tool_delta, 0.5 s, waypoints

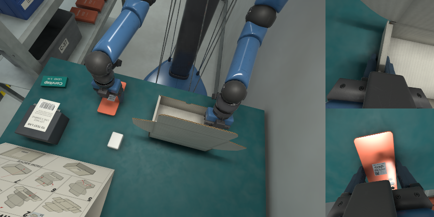R -153 661 321, 0 100 0, -97 0 22, 76. L 257 664 169, -9 91 -40, -98 0 22, 20. Base. Camera 687, 9 92 38, 100 -10 0

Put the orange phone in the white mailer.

R501499474500500500494 L500499505500501500500 B500500500
